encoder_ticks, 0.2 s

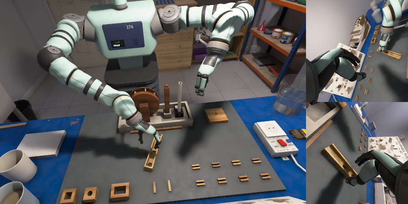R joints 94 23 -105 79 70 -29 35, 531 75 78, 21 -9 -97, 37 93 0, 50, tips 13 8 104, 17 70 105, 3 71 105. L joints 66 86 -46 111 113 -70 27, 499 276 309, 0 0 -100, -82 58 0, 32, tips 12 -17 104, 18 -62 106, 4 -61 105. Torso joints 251. Base. Camera 933 106 650, -75 0 -66, 7 99 -7
3121,2308,850,2945,2840,1718,2446,50,13,8,104,17,70,105,3,71,105,2800,3029,1523,3310,3339,1248,2357,32,12,-17,104,18,-62,106,4,-61,105,251,0,0,2048

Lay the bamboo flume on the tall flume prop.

3103,2254,845,2877,2848,1742,2400,50,13,8,104,18,70,105,3,71,105,2802,3028,1522,3311,3338,1247,2359,33,13,-17,104,18,-62,106,4,-61,105,251,0,0,2048
